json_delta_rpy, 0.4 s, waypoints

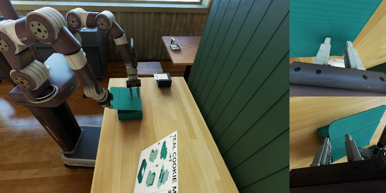R 346 -97 939, 13 46 -88, -21 88 43, 35. L 482 24 884, 14 -45 -88, 98 17 6, 34. Base. Camera 560 -656 1545, -1 72 -69, 100 5 3

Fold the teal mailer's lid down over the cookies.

{"right": {"position": {"x": -18.7, "y": 91.7, "z": -32.3}, "rotation": {"roll": -0.7, "pitch": 4.1, "yaw": -0.1}}, "left": {"position": {"x": -2.4, "y": 1.5, "z": -8.4}, "rotation": {"roll": 0.5, "pitch": -0.8, "yaw": -0.4}}, "base": {"forward": 0.0, "left": -0.1, "turn_left": 0.0}}
